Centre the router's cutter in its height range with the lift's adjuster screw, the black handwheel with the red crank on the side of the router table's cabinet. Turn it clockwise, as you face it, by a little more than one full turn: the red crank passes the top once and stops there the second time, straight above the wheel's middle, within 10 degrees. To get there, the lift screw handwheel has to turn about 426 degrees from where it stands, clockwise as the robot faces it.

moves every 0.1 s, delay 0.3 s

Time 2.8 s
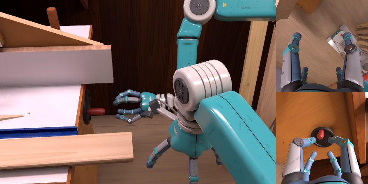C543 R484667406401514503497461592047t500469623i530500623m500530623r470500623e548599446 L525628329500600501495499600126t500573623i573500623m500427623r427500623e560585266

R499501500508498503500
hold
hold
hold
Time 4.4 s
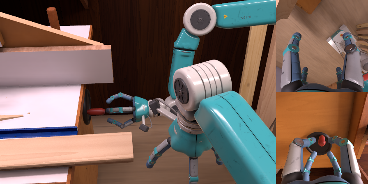C543 R476669404400501495495435576044t500471623i529500623m500529623r471500623e547604438 L525628329500600501495499600126t500573623i573500623m500427623r427500623e560585266

R490498500t500508496i488500494m500488494r512500494
R495496500t500517488i476500482m500475482r526500481
Rt500527477i465500466m500464465r537500464
R498497500t500528477i465500467r538500464
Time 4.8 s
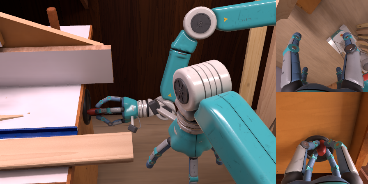C543 R468669404400502495495435576019t500483624i516500624m500516624r483500624e547606436 L525628329500600501495499600126t500573623i573500623m500427623r427500623e560585266

Rt500524482i469500474m500468473r534500471
Rt500521485i472500479m500471478r531500476
R500496501499499501500t500520487i473500481m500473480r530500478
R500494501494500500500t500523485i470500477m500470476r533500474
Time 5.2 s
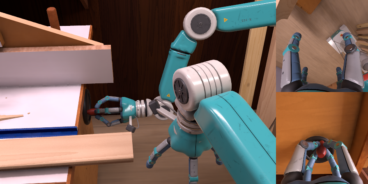C543 R467669404400502495495435576016t500485621i514500620m500514621r484500621e547607436 L525628329500600501495499600126t500573623i573500623m500427623r427500623e560585266

R500492503487500500500t500526481i467500472m500467471r536500468
R500487506475501500500t500528478i464500467m500464466r539500463
R499484511462501499500
R499483515452501498500e504497530
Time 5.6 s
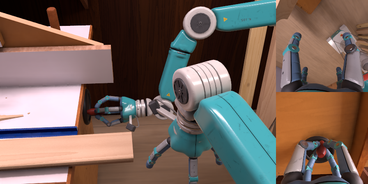C543 R467668404400502495495440579016t500484621i514500621m500514621r484500621e547607437 L525628329500600501495499600126t500573623i573500623m500427623r427500623e560585266

R499484519446501498500e507499534
R499488522444501498500e509506535
R499492524443501498500e512511535
R498497524442501497500e514516532
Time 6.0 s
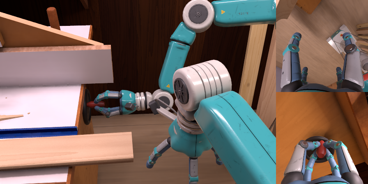C543 R467663409400502495495493600016t500484621i513500620m500514621r484500621e548606446 L525628329500600501495499600126t500573623i573500623m500427623r427500623e560585266

R498502524441501497500e515519528
R499507522442502498500e515523521
R499512518442502498500e515526516
R499515515442501497500e514528511
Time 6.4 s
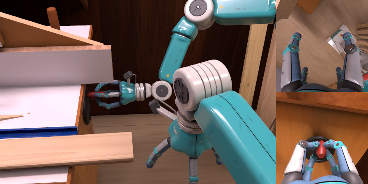C543 R467662418400502494497569572016t500485620i513500620m500514621r484500621e553610460 L525627329500600501495499600126t500573623i573500623m500427623r427500623e560585266

R499519511441501497500e514530505
R499521505441501497500e513531499
R499522500441501497500e512531494
R499522494441500496500e511530490
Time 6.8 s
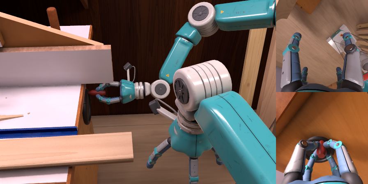C543 R466669426400501494501600497016t500485620i514500620m500514621r484500621e559621468 L526628329500600501495499600126t500573623i573500623m500427623r427500623e560585266

R500520488441500496500e510529485
R500517483441501497500e508527482
R500514478440501497500e507524479
R500509475441500497500e506521479
